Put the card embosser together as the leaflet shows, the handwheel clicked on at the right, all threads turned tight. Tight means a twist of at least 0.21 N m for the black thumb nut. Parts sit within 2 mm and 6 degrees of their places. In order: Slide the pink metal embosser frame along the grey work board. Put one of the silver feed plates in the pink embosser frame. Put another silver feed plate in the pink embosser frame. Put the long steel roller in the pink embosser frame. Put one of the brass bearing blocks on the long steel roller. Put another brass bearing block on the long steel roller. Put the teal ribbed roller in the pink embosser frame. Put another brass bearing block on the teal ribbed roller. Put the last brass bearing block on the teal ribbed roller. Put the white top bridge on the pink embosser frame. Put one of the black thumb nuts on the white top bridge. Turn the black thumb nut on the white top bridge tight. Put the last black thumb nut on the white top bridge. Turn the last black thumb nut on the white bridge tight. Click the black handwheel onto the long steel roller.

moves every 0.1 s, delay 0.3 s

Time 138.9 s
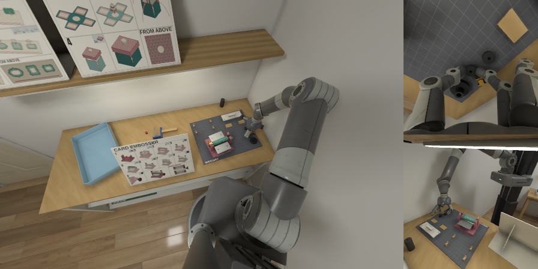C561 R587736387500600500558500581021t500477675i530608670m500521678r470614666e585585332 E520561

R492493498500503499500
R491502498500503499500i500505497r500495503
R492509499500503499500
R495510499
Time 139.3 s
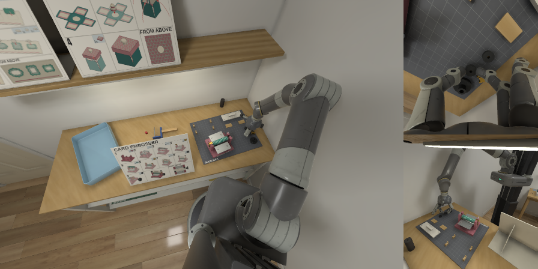C561 R585732387501600500561499579021t500477676i530603674m500522678r470605672e583581332 E520561

R498508500
hold
hold
hold
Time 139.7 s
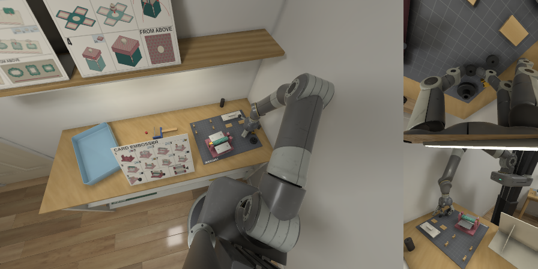C561 R582735386502600500564499577021t500477676i530607671m500522678r470601674e580582333 E520561

hold
Rt500507498m500489497r500499500
Rt500502499m500496499r500499500
Rt500499500m500501500r500501500
Rt500498500m500502500r500501500
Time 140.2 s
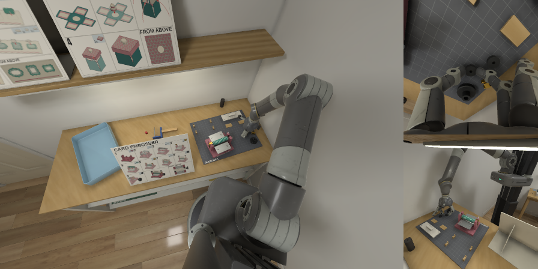C561 R582736386502600500564499577021t500477676i530608671m500522678r470601674e580583334 E520561

Rt500497500m500503500
Rt500496500m500504500
Rt500494500i500508494m500505500r500511493
R500499500i500507495r500512492
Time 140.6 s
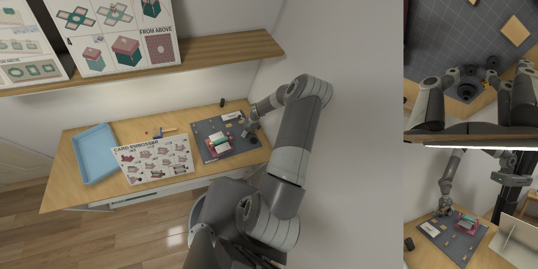C561 R582736386502600500564498577026t500475676i530608671m500524678r470601674e580583334 E520561

R500494500i500513490r500512492
R500489500t500498500r500512491
R500487499i500506495r500512490
R500488499i500505495
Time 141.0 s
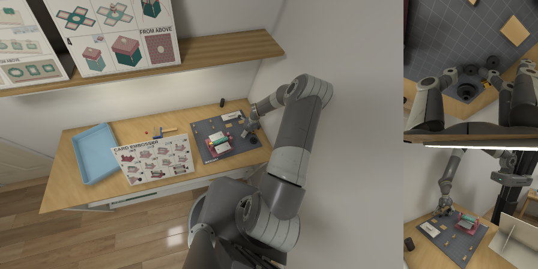C561 R582735386502600500564498577036t500470676i530612668m500529678r470610668e580583333 E520561

R500492500i500505496r500506495
Ri500505496
Ri500503497
Ri500504496
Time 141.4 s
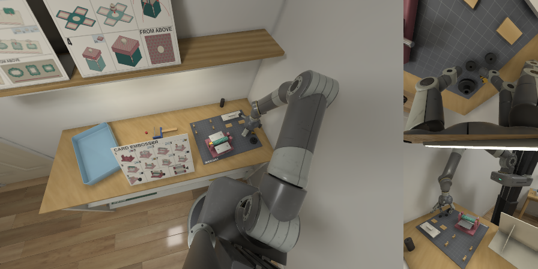C561 R582730386502600501564498577037t500469676i530618663m500529678r470622659e580578332 E520561

R501500500500499500500t500504500m500496500
R502499500500492500500t500503500i500502498m500495499
R504499501500482500500t500503500i500502499m500497500
R507499501500472500500t500503499i500500501m500495498
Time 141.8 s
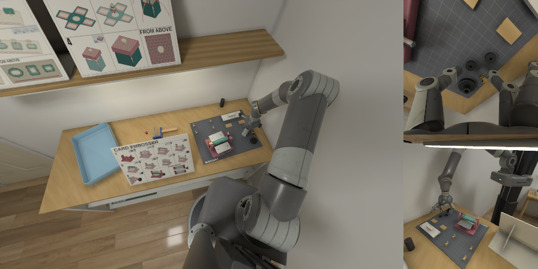C561 R582730386502600500563498577037t500469676i530622659m500529678r470625657e580578332 E520561

R510499501500464500500t500501500i500501500m500500501
R511498502500459500500m500501500
R511498502500456500500m500502501
R511498502500455501500
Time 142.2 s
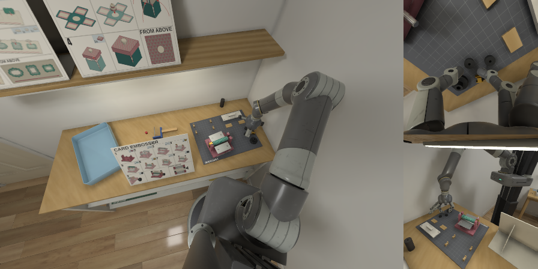C561 R585729387502600501535498594028t500472676i530625657m500524677r470625657e583579330 E520561

R511498501500455501500
R511498502500456500500
R511498502500456500500e521510490
R510498502500456500500e521512490
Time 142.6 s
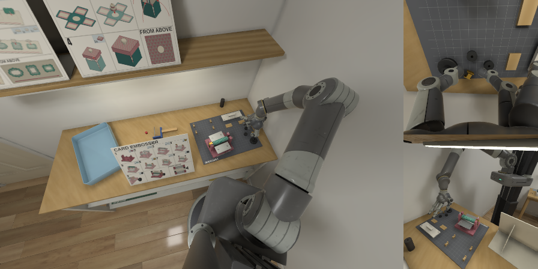C561 R589728388500600502468498595030t500472676i530624657m500526678r470625657e593581326 E520561

R511499502500458500500
R509500502500466500500
R506502502500474500500
R503504500499484500500
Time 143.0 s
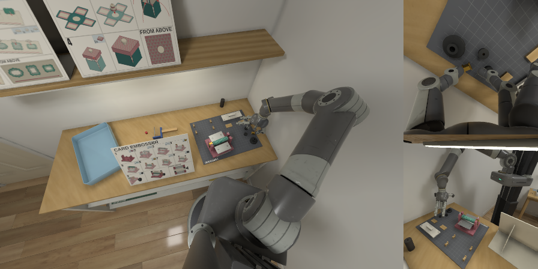C561 R594728389499600501415498553030t500472676i530625657m500526678r470625657e602585322 E520561

R502503500500493500500
R500502500500498500500
hold
hold
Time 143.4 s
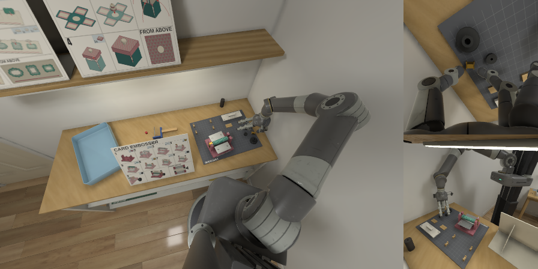C561 R597728389498600500402498521030t500472676i530625657m500526678r470625657e606589320 E520561

hold
R500506500t500501500m500499500
R499511500
R499514499
R500513500t500504500m500496500
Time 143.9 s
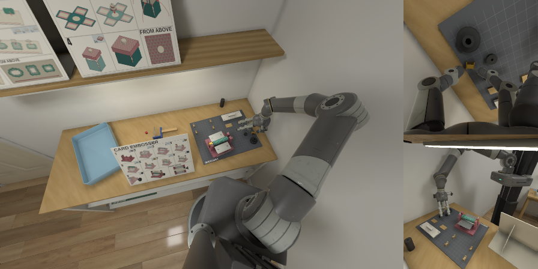C561 R597729389498600500402498521030t500472676i530625657m500526678r470625657e606589320 E520561

R500509500t500505500m500495500
R500505500m500495500
Rt500499500m500495500
Rt500503499i500499501m500495498r500499501
